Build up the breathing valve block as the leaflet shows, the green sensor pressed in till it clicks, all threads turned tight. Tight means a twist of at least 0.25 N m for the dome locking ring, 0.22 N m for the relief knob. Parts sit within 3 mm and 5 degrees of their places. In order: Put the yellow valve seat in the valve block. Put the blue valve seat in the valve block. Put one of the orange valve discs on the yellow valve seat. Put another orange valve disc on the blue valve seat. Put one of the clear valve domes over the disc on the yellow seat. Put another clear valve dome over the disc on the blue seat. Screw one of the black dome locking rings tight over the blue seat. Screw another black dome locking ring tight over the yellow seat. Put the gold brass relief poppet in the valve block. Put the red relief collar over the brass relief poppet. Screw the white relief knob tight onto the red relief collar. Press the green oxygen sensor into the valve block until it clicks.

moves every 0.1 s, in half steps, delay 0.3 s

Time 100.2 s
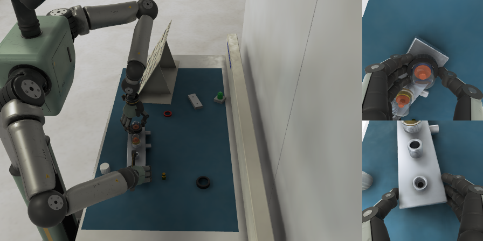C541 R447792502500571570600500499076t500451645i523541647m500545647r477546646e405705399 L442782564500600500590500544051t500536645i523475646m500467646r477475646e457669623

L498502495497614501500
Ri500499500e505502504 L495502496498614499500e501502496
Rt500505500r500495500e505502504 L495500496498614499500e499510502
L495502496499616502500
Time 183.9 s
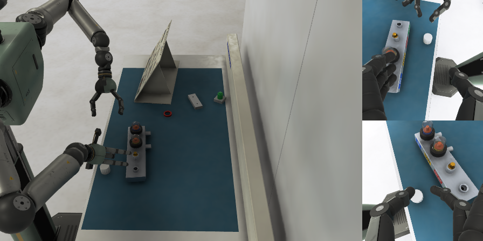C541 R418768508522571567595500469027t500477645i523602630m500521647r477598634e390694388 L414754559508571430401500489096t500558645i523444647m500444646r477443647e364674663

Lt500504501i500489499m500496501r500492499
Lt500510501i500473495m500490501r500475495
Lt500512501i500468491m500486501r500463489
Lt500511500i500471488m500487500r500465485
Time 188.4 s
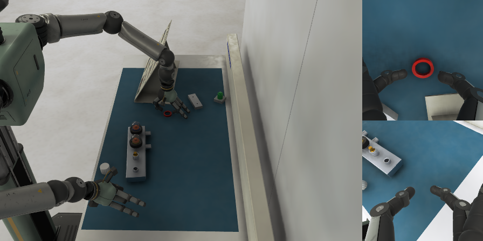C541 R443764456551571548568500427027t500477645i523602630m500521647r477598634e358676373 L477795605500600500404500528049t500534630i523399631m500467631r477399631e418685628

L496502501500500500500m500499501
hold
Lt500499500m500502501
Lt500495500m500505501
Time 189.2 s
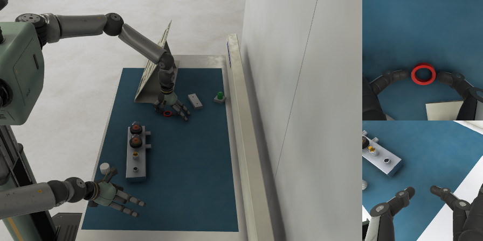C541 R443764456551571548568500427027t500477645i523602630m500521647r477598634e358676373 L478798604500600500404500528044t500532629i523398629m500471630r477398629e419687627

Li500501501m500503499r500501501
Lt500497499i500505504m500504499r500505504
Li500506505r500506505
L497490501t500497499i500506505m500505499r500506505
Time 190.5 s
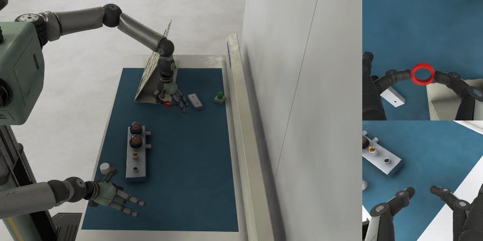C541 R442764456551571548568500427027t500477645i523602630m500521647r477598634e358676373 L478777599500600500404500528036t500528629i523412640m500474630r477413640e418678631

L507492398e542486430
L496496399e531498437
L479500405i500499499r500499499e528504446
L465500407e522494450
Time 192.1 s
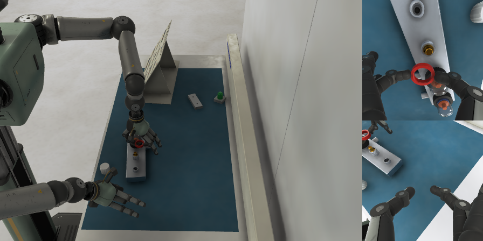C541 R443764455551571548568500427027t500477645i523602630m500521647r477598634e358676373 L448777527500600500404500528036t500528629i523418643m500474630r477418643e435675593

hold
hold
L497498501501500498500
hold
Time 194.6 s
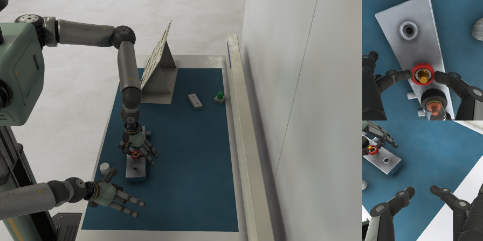C541 R443764455551571548568500427027t500477645i523602630m500521647r477598634e358676373 L446785522500600500404500528036t500528629i523418643m500474630r477418643e435682587

L497500501
L497504501
L497508501
L499510504
L499512504
L497510501
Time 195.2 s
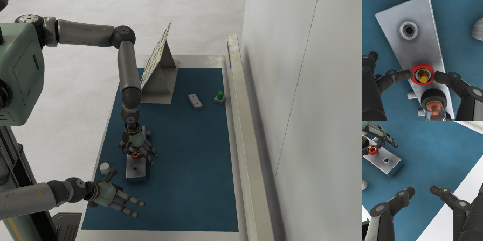C541 R443764455551571548568500427027t500477645i523602630m500521647r477598634e358676373 L446785522500600500404500528036t500528629i523418643m500474630r477418643e435682587

L497506501
L497504501
hold
hold
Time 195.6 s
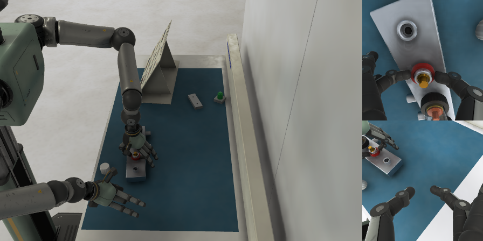C541 R443764455551571548568500427027t500477645i523602630m500521647r477598634e358676373 L446788522500600500404500528036t500528629i523418643m500475630r477418643e435683587

hold
L499496502t500498500m500503499
Lt500499500m500501500
Lt500501500m500499500
hold
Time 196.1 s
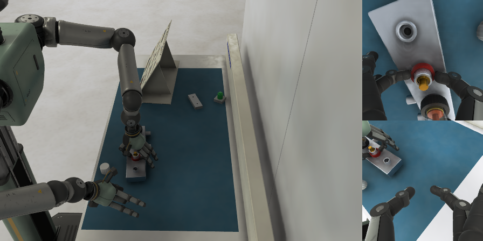C541 R443764455551571548568500427027t500477645i523602630m500521647r477598634e358676373 L446789522500600500404500528036t500528629i523418643m500474630r477418643e435684586

Lt500501500m500499500
L497496503t500502500m500499500
L497490503t500505500m500496500
L497480501
L497468501i500492496m500497500r500492496
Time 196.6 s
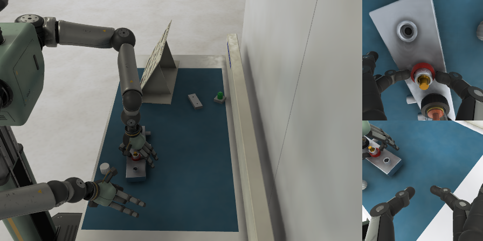C541 R443764455551571548568500427027t500477645i523602630m500521647r477598634e358676373 L446788522500600500404500528039t500529629i523418643m500473630r477418643e435684586

L497458503t500501500i500486492m500498500r500486492
L499464502i500485490r500485490e503472503
L499476502i500490492r500490492
L499486502
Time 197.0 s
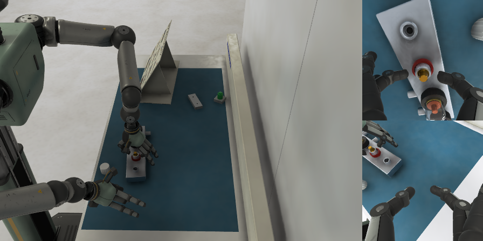C541 R443764455551571548568500427027t500477645i523602630m500521647r477598634e358676373 L446783522500600500404500528046t500533629i523413641m500469630r477413641e435682587

Li500494495r500497498
hold
Li500494495r500496497
Li500498498m500499501r500497497
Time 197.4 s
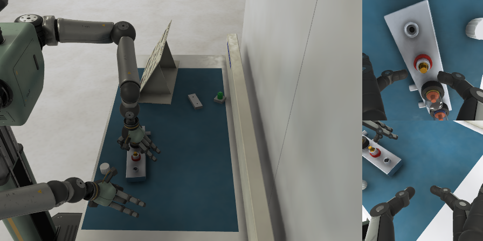C541 R443764455551571548568500427027t500477645i523602630m500521647r477598634e358676373 L446779522500600500404500528047t500534629i523404635m500468630r477404635e436677588

Lt500505506i500503503m500494506r500501501
Lt500516514i500512509m500482514r500510507
Lt500529516i500521513m500468515r500515509
Lt500535510i500522513m500466509r500520511
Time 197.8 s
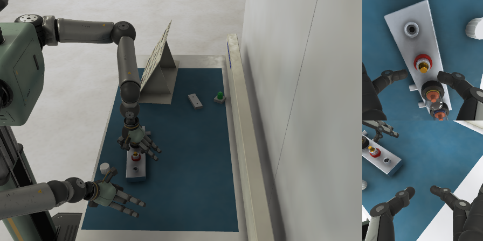C541 R443764455551571548568500427027t500477645i523602630m500521647r477598634e358676373 L446779522500600500404500528048t500534629i523399631m500468631r477402633e436677588

Lt500524504i500516508r500515508
Lt500515499r500509504
hold
Lr500502500
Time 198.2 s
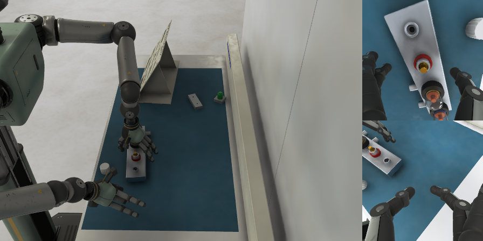C541 R443764455551571548568500427027t500477645i523602630m500521647r477598634e358676373 L446779522500600500404500528117t500566646i523420644m500431647r477419644e436677588

R497498503t500499500m500501500 L497496503t500499499i500503500m500502500r500502500
R490498509500496500500t500495500m500505500 L495488502t500495500i500506500m500505500r500505500
R481498519499490502500t500492500m500508500 L491478501500502500500t500492500i500508500m500508500r500508500
R465500532501480503500t500489500m500510500 L473468499500512500500t500490500i500509500m500509500r500510500
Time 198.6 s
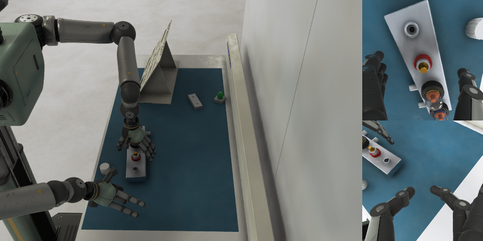C541 R443764455551571548568500427027t500477645i523602630m500521647r477598634e358676373 L446779522500600500404500528126t500575645i523426647m500426647r477426647e436677588

R454500545501472503500t500488500m500511500 L452462498500522500500t500490500i500510500m500510500r500510500
R446502551501468503500t500488500m500512500 L436468496500530500500t500492500i500511500m500510500r500510500e503464491
R444504555504466501500t500488500m500512500 L425480495500534500500t500494500i500511500m500511500r500511500e505462480
R448508558506466502500t500487500m500512500e528512506 L421490495500534500500t500494500i500511500m500511500r500511500e503478480
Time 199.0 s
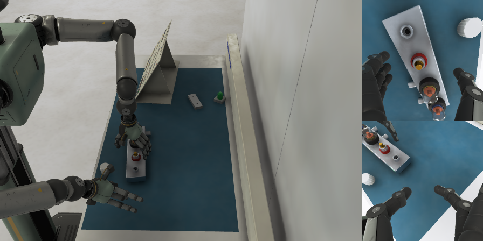C541 R437764460545571554576501435044t500469645i523602630m500530647r477598634e358676373 L442774522500600500406500534111t500565645i523436647m500437647r477437647e436675589

R458512559508466503500t500487500m500512500e540514508 L422496493499534502500t500494500i500511500m500511500r500511500e504496482
R489516562509466499500t500487500m500512500 L424498494499534502500t500493500i500511500m500511500r500511500e503498473
R521520561510468497500t500488499m500511499 L424500492500534500500t500492499i500510500m500511500r500511500
R546520555511468498500t500491499m500508499 L435500485500534500500t500491499i500505500m500504500r500505500
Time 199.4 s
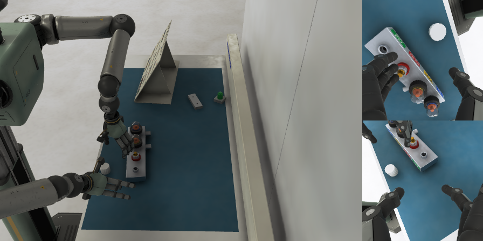C541 R426766472529570565589504456072t500455645i523602630m500544647r477598634e362678374 L426770520501600500417500556090t500557646i523450647m500450647r477450647e437669586

R557522548511468498500 L449506482499534502500t500490500i500504500m500504500r500504500
R559526544514470496500t500497500 L488522479499532502500t500490500
R559528544515472495500 L522538480500530500500t500500499
R555528541515472493500 L527536489500524500500t500497499i500504499m500504499r500504499
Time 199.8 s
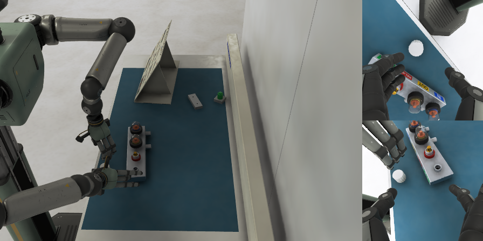C541 R432771485512564576598505480096t500443645i523602630m500556647r477598634e377685379 L411770518500600500434500575072t500549645i523460647m500460647r477460647e437669579

R552528538515474493500 L517526493500516500500t500498500i500501500m500501500r500501500
R536522530513482494500 Lt500499500
R519512519508490496500 L497502501t500496500i500501500m500501500r500501500
R506504508 Lt500499500i500499500m500499500r500499500
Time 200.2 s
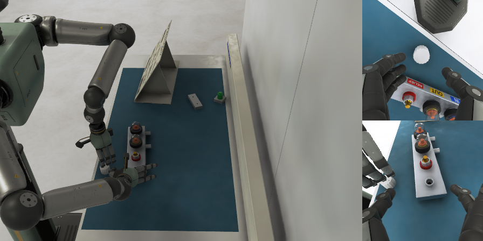C541 R444777494497554584600502502099t500440645i523602630m500557646r477598634e394693390 L415777514500600500450500587063t500544645i523463646m500463647r477463646e437673575

R501500503 Lt500499500i500500499m500500499r500500499
Lt500498500i500499500m500499500r500499500
hold
hold
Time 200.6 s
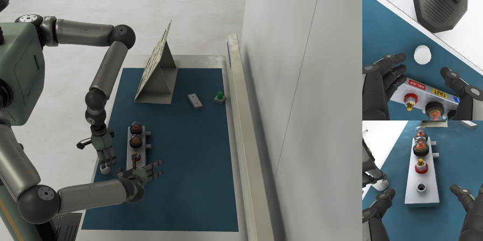C541 R448779497492550586600500509099t500440645i523602630m500557646r477598634e401697397 L415778513500600500452500588061t500542645i523463647m500463647r477463647e437674574

hold
R497498503
R497500503
R497500503
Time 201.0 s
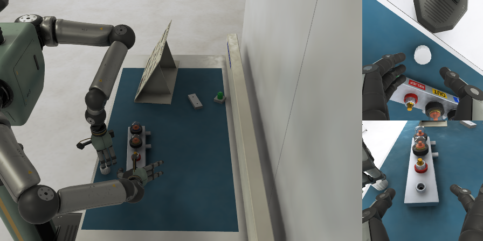C541 R449780497492550586600500509099t500440645i523602630m500557646r477598634e401697397 L415778513500600500452500588061t500540645i523462647m500462647r477462647e437674574

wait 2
R495504507 L496506501
R494514511e510504512 L492514497
R494524517 L489526496
R493532519 L489532496
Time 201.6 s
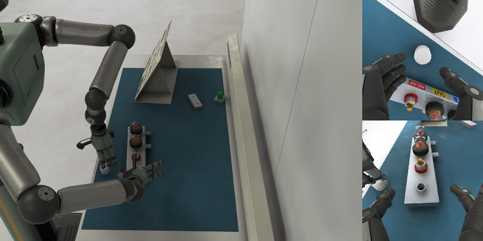C541 R448780497492550586600500509099t500440645i523602630m500557646r477598634e401697397 L415778513500600500452500588061t500540645i523462647m500462647r477462647e437674574

R493534514 L492534497
R497530509 L496530499
R496524505 L497526501
R497518503 L497518503
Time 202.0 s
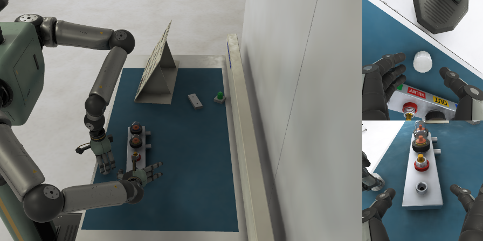C541 R447786500492550586600500509099t500440645i523602630m500557646r477598634e403700400 L413785512500600501452500588061t500540645i523462647m500462647r477462647e436678572

R497508501 L497508503
hold
R497500501
hold
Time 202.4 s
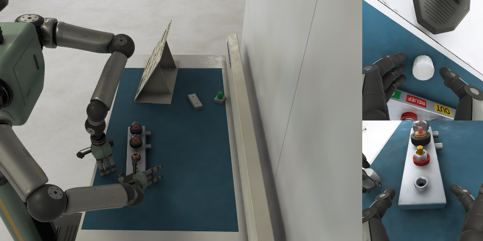C541 R447791501492550586600500509099t500440645i523602630m500557646r477598634e404703402 L413790512500600501452500588061t500540645i523462647m500462647r477462647e436682571

Rt500504500m500497500r500505496 Lt500498500i500502500m500502500r500502500
R499498502t500508500m500494500 Lt500495500i500505500m500505500r500505500
Rt500510500m500491500 Lt500491500i500508500m500508500r500508500
Rt500510500m500494500 Lt500489500i500511500m500511500r500511500
Rm500494500 Lt500488500i500512500m500512500r500512500
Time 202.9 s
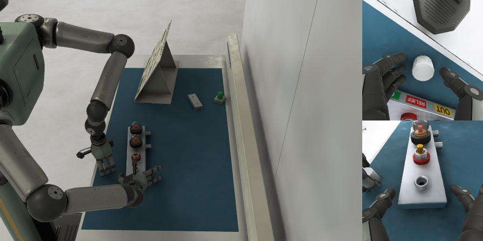C541 R447791501492550586600500509096t500442645i523602630m500556646r477599633e404703403 L413790512500600500452500588059t500539645i523463647m500463647r477463647e436682571

Rt500498500m500498500 Lt500488500i500512500m500512500r500512500
Rt500497501i500499501m500493501r500500499 Lt500497500i500501500m500502500r500501500
Rt500502501i500496503m500488500r500497502 Lt500495498i500500499m500503498r500500499
Rt500511500i500493506m500480498r500494505 Lt500491497i500501499m500505498r500501499
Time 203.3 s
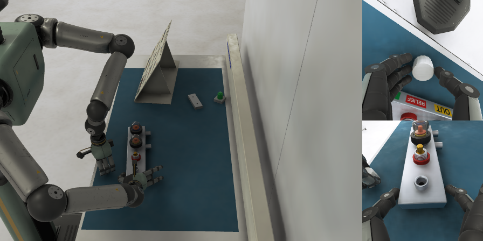C541 R447791501492550586600500509080t500450645i523602630m500548646r477601630e404703403 L413790512500600500452500588037t500529645i523475647m500474647r477475647e436682571

Ri500494505m500482498r500494505 Lt500491497m500507498
Rt500513499i500494505m500481498r500495503 L497498501t500490497i500504499m500510498r500504499
Ri500493505r500496502 L497488501m500511498
Rt500511499m500482498r500497502 L497472501t500492498
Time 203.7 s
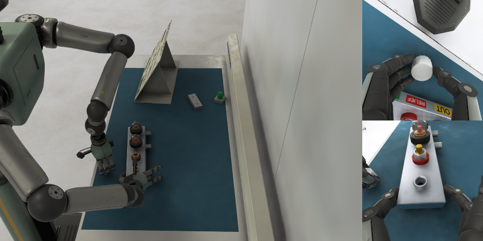C541 R447791501492550586600500509075t500450646i523598633m500543647r477595636e404703403 L413790512500600500452500587035t500526644i523477646m500473647r477477646e436682571

Rt500509499i500496503m500483498r500493504 L501446503500492500500i500502500m500512497r500502500e507462511
Rt500507500i500496503m500486499 L504424506500484500500m500513497e507446515
Rt500506500m500488499 L514410509500478500500e505440521
Rt500505500i500499500m500490499r500496502e503498503 L525410513500474500500e503424529
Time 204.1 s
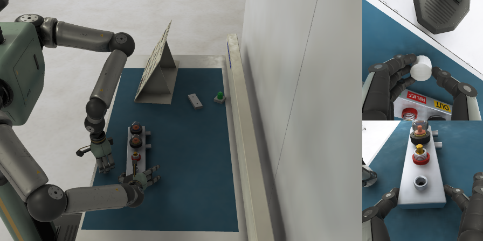C541 R447791501493550586600500509075t500451645i523590639m500543647r477588640e403704403 L413784512500600500450500586035t500524644i523481645m500472647r477481645e436678572

Ri500502498m500491499 L551432523500470500500e500422536
Rt500504500i500504497r500499500 L575460533500470500500
Ri500506496r500501499 L590484540500470500500
Rt500506500m500488499r500501499 L593500544500470500500
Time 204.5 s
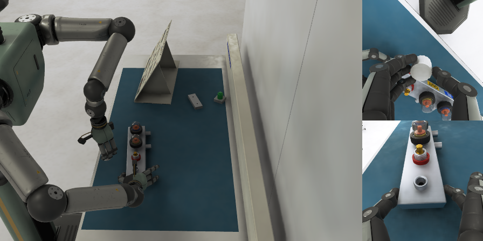C541 R447791501493550586600500509076t500450645i523586642m500544647r477583643e404703402 L418767514500600500437500577034t500524644i523482645m500472647r477482645e437667576

Ri500504497m500487499r500499500 L583514540500474500500
Rt500506500m500489499r500498501 L569522533500478500500e498508523
Rt500505500r500499501 L547522523501482498500e499510508
Ri500504497m500491499r500501500 L528514512501490498500
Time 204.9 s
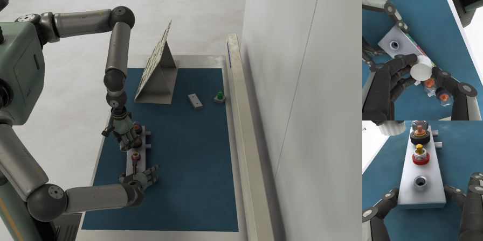C541 R447791501492550586600500509076t500450645i523588640m500543646r477582643e404703403 L440766523500600500420500560034t500524644i523482645m500472647r477482645e436662588

Rt500504500i500505496m500491500r500502499 L511506506
Ri500506496r500503498
hold
Rt500505500m500489499r500501499
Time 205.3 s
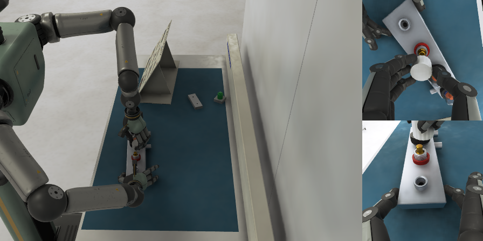C541 R447791501492550586600500509076t500450645i523586642m500544646r477582643e404703402 L447769526500600500415500552034t500524644i523482645m500472647r477482645e436663590

Rt500506500i500503498m500487499r500499501 L497498501500498500500
Ri500501500r500497502
Rm500488499r500496502 L494504498
Ri500499500 L490510488
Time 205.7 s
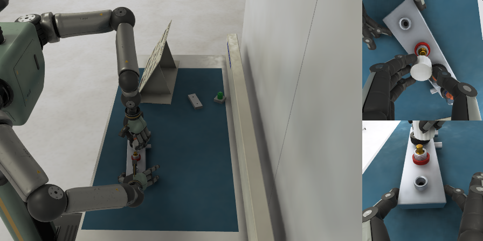C541 R447791501493550586600500509076t500450645i523590639m500544646r477584642e404703402 L447769526500600500414500552034t500524644i523482645m500472647r477482645e436663590

Ri500497502m500489499 L487514483
Rt500505500i500496502r500501500 L488512485
Rm500490499 L491512490
Rr500502499 L495510496
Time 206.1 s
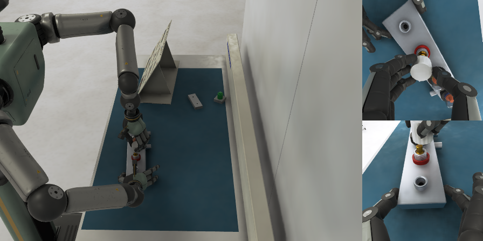C541 R447791501492550586600500509076t500450645i523589639m500544646r477580644e404703402 L446771524500600500414500552034t500524644i523482645m500472647r477482645e436664589

Ri500498501 L497510501
L497512503
L497514503m500514497r500501500
L497514501
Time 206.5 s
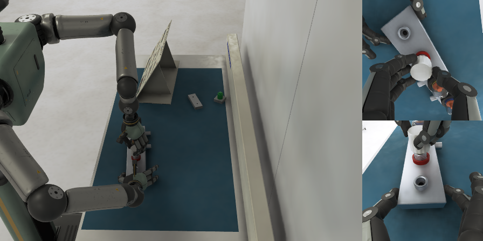C541 R447791501492550586600500509076t500450645i523585642m500544646r477582643e404703403 L445774522500600500414500552034t500524644i523482645m500472647r477482645e437667586

L497512501
L497510503
L499506502
hold
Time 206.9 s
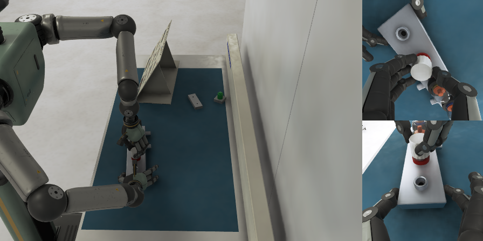C541 R447791501492550586600500509076t500450645i523584642m500544646r477582643e404703403 L445777522500600500414500551034t500525644i523482645m500473647r477482645e437669585

hold
L499504504500546500500e503488491
Ri500498501 L501504504500594500500
L501504504500612500500e502470484
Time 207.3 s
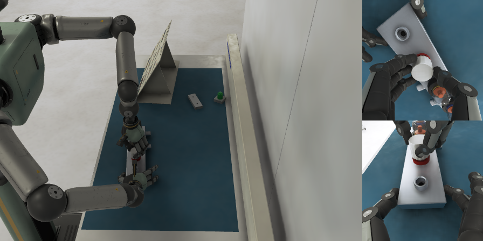C541 R447791501493550586600500509076t500450645i523584642m500544646r477582643e404703403 L445777522500600500414500551034t500526645i523482645m500474647r477482645e437670585

L501504504499610502500
Ri500500499m500490500r500501500 L502504505499610502500e499474478
L502504505500612500500
L503504503500612500500e499472474
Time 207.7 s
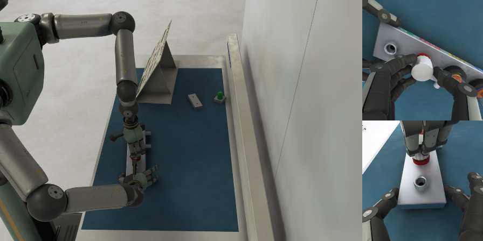C541 R447791501493550586600500509076t500450645i523583643m500544646r477582643e404703403 L445777522500600500463500593034t500526645i523482645m500474647r477482645e437665583

Rt500506500i500501500m500487499 L503504503500614500500
Rt500507500i500498502m500485499r500498501 L503504503500612500500e499490485
Ri500497502 L503504503500612500500e500506494
Ri500496502m500486499r500497501 L504504501500614500500e500504494
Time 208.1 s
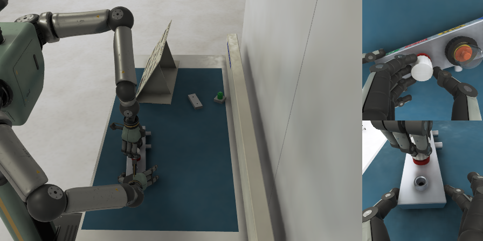C541 R447791501493550586600500509076t500450645i523583642m500544646r477583643e404703403 L446778522500600500543500590034t500526644i523482645m500474647r477482645e437658579

Ri500497501m500487499r500497501 L502504501500614500500e501508496
L502504501500612500500t500492499i500501500m500512497e501506492
Rt500506500i500498501r500498501 L500504500500612500500e501508492
Rt500508500m500484498 L500502500501612498500e501506498
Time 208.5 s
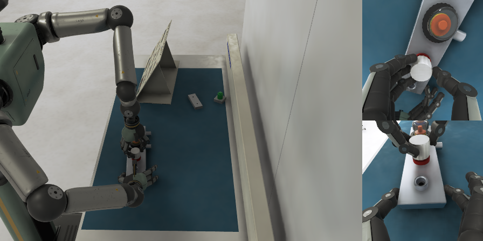C541 R447791501493550586600500509075t500451645i523580644m500544646r477581644e404703403 L446778522500600500596500528034t500524644i523482645m500472647r477482645e436656578

Rt500510500m500480498 L499504502500612500500m500515497e500502494
Rt500511500 L497504501500614500500e500502494
L497504501500614500500e500500494
L497504501500614500500e501506496
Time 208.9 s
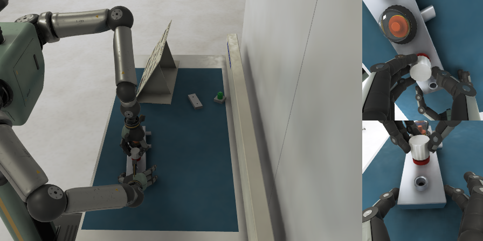C541 R447791501493550586600500508075t500451645i523578645m500543646r477578645e404703403 L446778522500600500586500449034t500524645i523482645m500472647r477482645e436657577

L499504504500614500500e501504498
L499504504500612500500e501506498
L499504504500610500500e501506498
L499504504499612502500e501502498
